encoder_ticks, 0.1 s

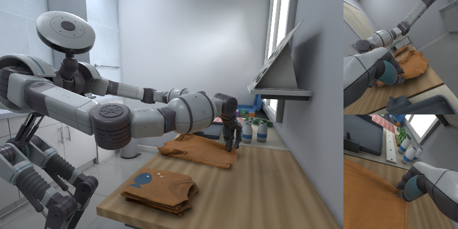R joints 110 19 -68 63 78 -60 -14, 963 26 32, 1 2 -100, 61 79 2, 0, tips 20 46 154, 31 63 155, 5 62 154. L joints 105 50 -70 83 135 -71 -77, 766 171 66, -5 -41 -91, 12 90 -42, 0, tips 19 -48 154, 30 -64 155, 6 -63 154. Torso joints 285. Base. Camera 816 -887 358, -15 97 -19, 99 15 1
3299,2266,1275,2767,2934,1363,1886,0,20,46,154,31,63,155,5,62,154,3239,2616,1257,2990,3587,1238,1173,0,19,-48,154,30,-64,155,6,-63,154,285,0,0,2048

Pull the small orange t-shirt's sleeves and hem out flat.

3299,2264,1275,2765,2933,1364,1884,9,22,36,153,30,80,155,6,79,154,3239,2617,1257,2990,3587,1237,1173,0,25,-86,137,28,-38,143,7,-53,149,285,0,0,2048
